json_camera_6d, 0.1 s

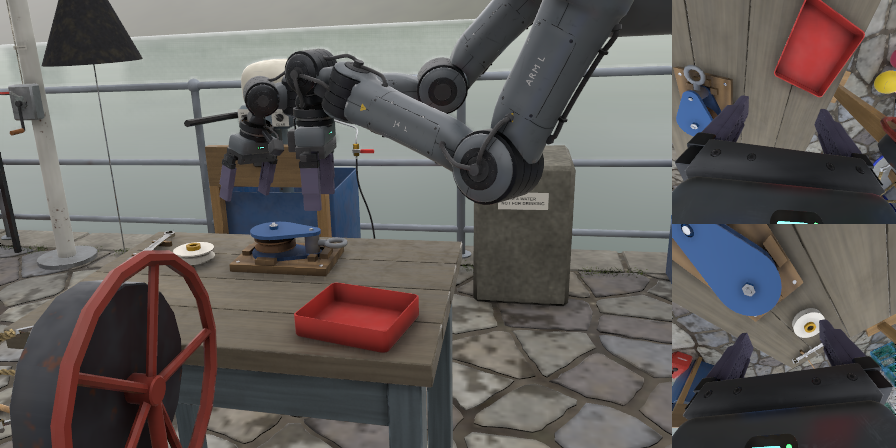R -194 -71 1390, -21 90 39, -68 15 -72, 94. L -28 -50 1124, 6 95 30, -21 31 -93, 94. Base. Camera 507, -6 -95 -30
{"right": {"position": [-0.194, -0.071, 1.390], "rotation": [0.702, 0.416, -0.578, -0.681, 0.154, -0.716], "gripper": 0.094}, "left": {"position": [-0.028, -0.050, 1.124], "rotation": [0.977, 0.011, -0.214, -0.206, 0.309, -0.928], "gripper": 0.094}, "base": [0.000, 0.000, 0.000]}

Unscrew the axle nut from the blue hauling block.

{"right": {"position": [-0.171, -0.075, 1.397], "rotation": [0.451, 0.365, -0.815, -0.890, 0.109, -0.444], "gripper": 0.094}, "left": {"position": [-0.028, -0.050, 1.124], "rotation": [0.977, 0.011, -0.214, -0.206, 0.309, -0.928], "gripper": 0.094}, "base": [0.000, 0.000, 0.000]}
